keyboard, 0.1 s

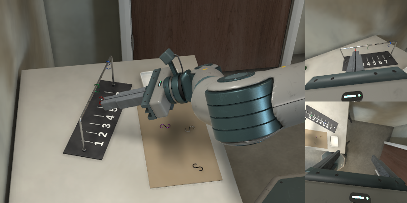R -30 572 1336, 0 100 0, -13 0 99, 128. L -115 819 908, -89 41 21, 22 -1 97, 1. Camera 927, -1 67 74, 100 1 0

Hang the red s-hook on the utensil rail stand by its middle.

L> d5 f1 w22 x1
